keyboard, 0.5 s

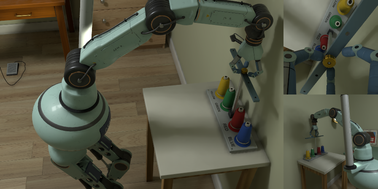R 411 922 1047, 0 100 0, 99 0 13, 39, tips 0 -24 133, 31 15 135, -21 12 133. Base. Camera 1198, 0 71 71, 100 0 0

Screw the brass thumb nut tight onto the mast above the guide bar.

> a2 r2 x16 thumb 0 5 0 index -5 -1 -1 middle 5 -3 0
